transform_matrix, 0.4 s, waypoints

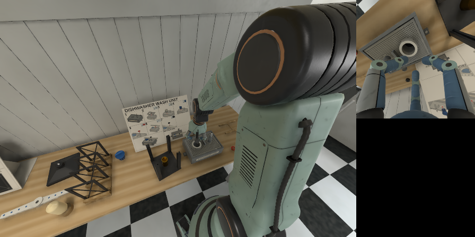R 349 -122 161, 12 -4 -99, 92 38 9, 34, tips 0 -26 146, 21 12 146, -21 12 146. Base. Camera 42 169 724, 61 -35 -71, -50 -86 0
matrix: -0.373 0.921 0.116 0.349 0.924 0.379 -0.043 -0.122 -0.083 0.091 -0.992 0.161; gripper: 0.034; thumb: 0.000 -0.026 0.146; index: 0.021 0.012 0.146; middle: -0.021 0.012 0.146
base: 0.000 0.000 0.000

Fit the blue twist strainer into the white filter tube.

matrix: -0.691 0.530 0.492 0.406 0.573 0.816 -0.074 -0.054 -0.440 0.231 -0.868 0.215; gripper: 0.038; thumb: 0.000 -0.027 0.147; index: 0.023 0.014 0.146; middle: -0.023 0.013 0.147
